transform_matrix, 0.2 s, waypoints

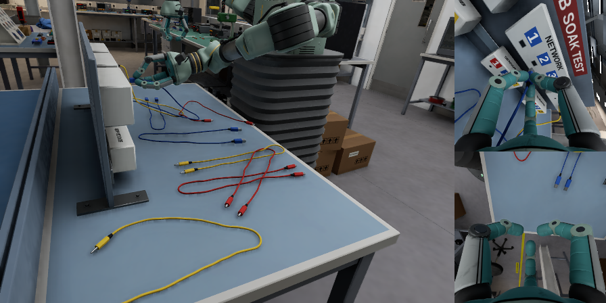R 422 -242 230, 0 0 -100, 92 -39 0, 25, tips 0 -21 133, 18 10 132, -18 11 132. L 635 182 179, 97 -4 -25, 25 1 97, 8, tips 0 8 145, 11 -5 146, -15 -8 145. Base. Camera 766 1017 384, -41 -79 -46, -90 42 8
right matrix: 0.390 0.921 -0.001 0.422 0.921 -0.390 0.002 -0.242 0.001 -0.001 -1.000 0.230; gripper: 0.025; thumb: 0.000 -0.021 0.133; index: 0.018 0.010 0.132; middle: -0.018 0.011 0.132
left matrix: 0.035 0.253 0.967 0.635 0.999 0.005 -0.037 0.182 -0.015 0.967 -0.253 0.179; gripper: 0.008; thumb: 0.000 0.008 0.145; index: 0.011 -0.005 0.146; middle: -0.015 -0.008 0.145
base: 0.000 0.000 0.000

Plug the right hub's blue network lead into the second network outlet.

right index: 0.017 0.010 0.132; middle: -0.018 0.012 0.132
left matrix: 0.035 0.254 0.966 0.649 0.999 0.014 -0.040 0.183 -0.023 0.967 -0.254 0.181; gripper: 0.000; thumb: 0.001 0.000 0.141; index: -0.001 0.001 0.140; middle: -0.007 -0.005 0.141
